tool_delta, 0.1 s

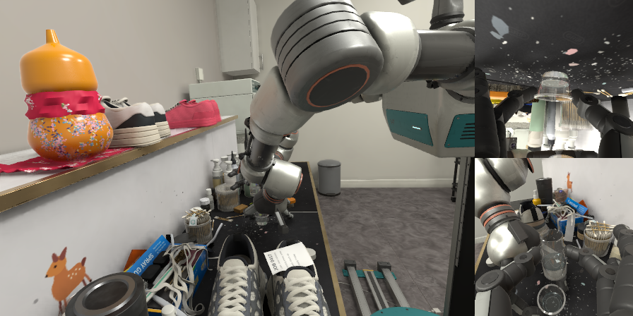R 35 242 731, -47 18 -86, -88 0 48, 24, tips 0 -22 144, 23 78 145, 0 19 146, -23 77 145. L 48 343 721, -18 70 69, -97 0 -25, 39, tips 0 29 145, 23 -89 140, 0 -27 146, -23 -93 137. Camera 373, -2 22 98, 100 8 0

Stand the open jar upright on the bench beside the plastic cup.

R500500500500500500486t500530485i500500500m500455471 L500500500500500500499t500501500i500499500m500499500r500500500
